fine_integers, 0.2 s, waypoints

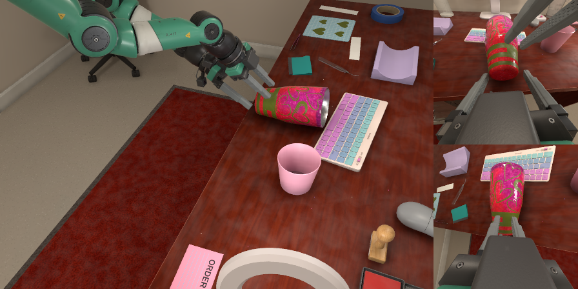R 456 104 108, 55 25 -80, -14 -91 -39, 26. L 415 138 50, 84 -27 -47, -23 -96 14, 80. Base. Camera 538 -650 675, -21 67 -71, 97 23 -7
45643,10408,10800,-26713,3564,-7618,2568,41481,13760,4968,25051,-1915,14601,8000,0,0,0

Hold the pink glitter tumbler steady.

45891,10720,10032,-28243,3277,-7179,2568,43086,13288,3914,25112,-1851,14577,8000,-4,-8,0
